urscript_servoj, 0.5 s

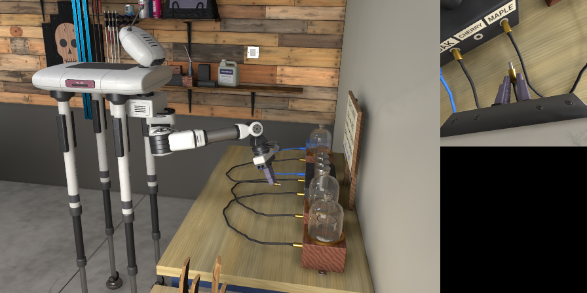R joints 75 100 -83 104 -94 78 44, 775 -205 70, 37 -8 -92, -23 -97 -1, 14. Torso joints 543. Base. Camera 882 -1732 728, -19 93 -32, 98 21 1
servoj([1.3150, 1.7464, -1.4444, 1.8126, -1.6363, 1.3591, 0.7719])
rq_move(224)
set_torso([0.543])
set_base([0.000, 0.000, 0.0000])

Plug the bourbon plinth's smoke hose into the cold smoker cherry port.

servoj([1.1319, 1.6975, -1.4795, 1.6040, -1.6250, 1.3034, 0.5042])
rq_move(255)
set_base([0.000, 0.000, -0.0002])
